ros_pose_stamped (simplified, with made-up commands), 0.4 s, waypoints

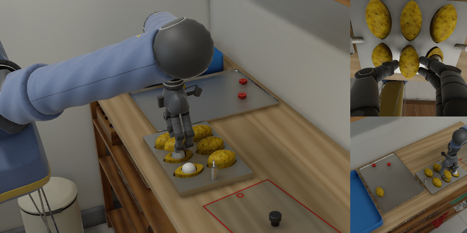R 522 -292 82, 1 0 -100, -14 -99 0, 47, tips 0 -35 176, 15 34 178, -15 34 178. Base. Camera -160 -1623 958, 40 79 -47, 87 -48 -6
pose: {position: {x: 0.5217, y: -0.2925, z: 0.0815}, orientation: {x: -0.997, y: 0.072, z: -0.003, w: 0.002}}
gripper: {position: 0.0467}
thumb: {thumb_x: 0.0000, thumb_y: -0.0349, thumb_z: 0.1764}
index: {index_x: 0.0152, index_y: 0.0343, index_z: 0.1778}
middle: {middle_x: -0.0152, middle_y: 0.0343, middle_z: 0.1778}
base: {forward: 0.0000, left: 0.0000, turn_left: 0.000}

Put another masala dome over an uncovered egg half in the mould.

pose: {position: {x: 0.5215, y: -0.2902, z: 0.0580}, orientation: {x: -0.997, y: 0.072, z: -0.003, w: 0.003}}
gripper: {position: 0.0323}
thumb: {thumb_x: 0.0000, thumb_y: -0.0308, thumb_z: 0.1751}
index: {index_x: 0.0152, index_y: 0.0314, index_z: 0.1781}
middle: {middle_x: -0.0152, middle_y: 0.0308, middle_z: 0.1772}
base: {forward: 0.0001, left: 0.0007, turn_left: 0.000}
